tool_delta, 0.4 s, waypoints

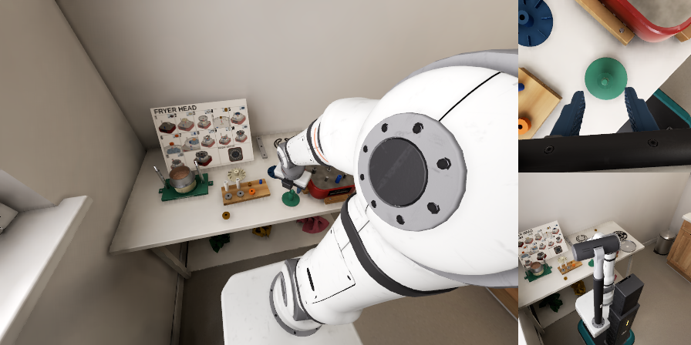R 124 505 413, 15 95 26, 85 1 -53, 46. Base. Head -14 46. Camera 608, 0 72 70, 100 0 0

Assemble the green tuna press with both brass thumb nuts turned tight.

R498500566498501504500 B500500500
